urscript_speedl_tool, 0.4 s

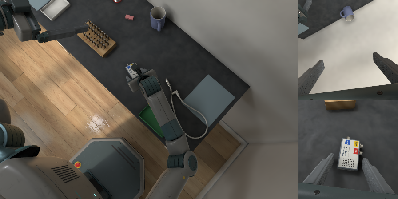R -75 993 361, -30 82 49, 86 0 51, 73. L -225 520 394, 72 50 49, -47 -17 86, 128. Camera 1015, 0 97 23, 100 0 0

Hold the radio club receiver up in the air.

speedl(in_tool([0.001, 0.000, 0.000, 0.00, 0.00, 0.00]), a=5) # right
rq_move(179) # right
speedl(in_tool([0.000, 0.000, 0.000, 0.00, 0.00, 0.00]), a=5) # left
rq_move(0) # left
